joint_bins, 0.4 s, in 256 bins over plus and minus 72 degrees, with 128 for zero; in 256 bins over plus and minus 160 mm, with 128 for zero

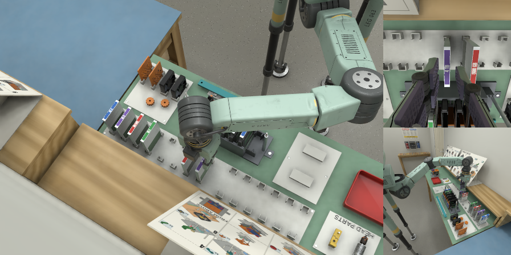R joints -31 109 81 90 71 98 127, 731 -155 129, 0 0 -100, -15 -99 0, 24. Torso joints 593. Base. Camera 1029 35 1146, -33 -22 -92, -39 92 -9

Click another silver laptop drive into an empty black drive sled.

127 125 131 131 131 125 126 51 128 128 128 128
